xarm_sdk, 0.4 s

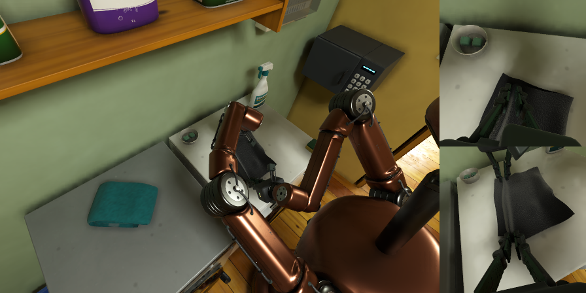R 534 49 29, 62 -17 -76, -22 -98 4, 10. L 777 -18 32, 44 -2 -90, -16 -98 -5, 13. Camera 331 475 842, 42 -43 -80, -65 -76 7
right.set_servo_cartesian([534.5, 49.3, 28.8, 176.7, -40.2, -10.4])
right.set_gripper_position(59)
left.set_servo_cartesian([776.8, -18.2, 31.8, -176.6, -25.8, -11.0])
left.set_gripper_position(82)

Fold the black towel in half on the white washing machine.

right.set_servo_cartesian([534.8, 49.3, 28.6, 176.7, -40.1, -10.3])
right.set_gripper_position(28)
left.set_servo_cartesian([776.4, -19.8, 30.3, -176.6, -25.7, -11.5])
left.set_gripper_position(36)
